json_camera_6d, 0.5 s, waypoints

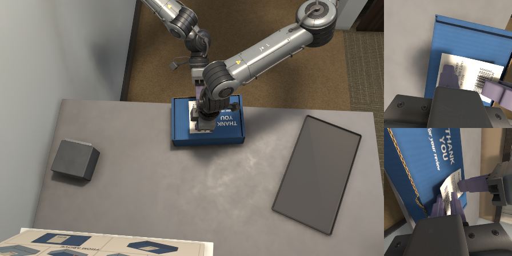R 30 -85 1102, 5 96 26, -4 26 -96, 14. L 26 -5 1080, -18 37 91, -4 -93 37, 0. Base. Camera 1903, -6 -34 -94
{"right": {"position": [0.030, -0.085, 1.102], "rotation": [0.998, -0.043, -0.050, -0.038, 0.260, -0.965], "gripper": 0.014}, "left": {"position": [0.026, -0.005, 1.080], "rotation": [-0.983, -0.031, -0.180, -0.038, -0.930, 0.366], "gripper": 0.000}, "base": [0.000, 0.000, 0.000]}

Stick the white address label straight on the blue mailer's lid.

{"right": {"position": [0.030, -0.090, 1.098], "rotation": [0.998, -0.044, -0.048, -0.035, 0.254, -0.966], "gripper": 0.014}, "left": {"position": [0.027, -0.003, 1.090], "rotation": [-0.982, -0.044, -0.184, -0.029, -0.927, 0.374], "gripper": 0.000}, "base": [0.000, 0.000, 0.000]}
